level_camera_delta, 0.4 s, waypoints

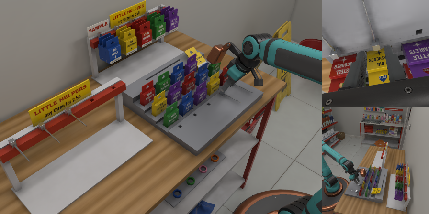R 275 770 969, -26 93 25, -69 0 -72, 30. Camera 854, 1 68 74, 100 -2 0

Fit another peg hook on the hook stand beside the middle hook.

R489537510
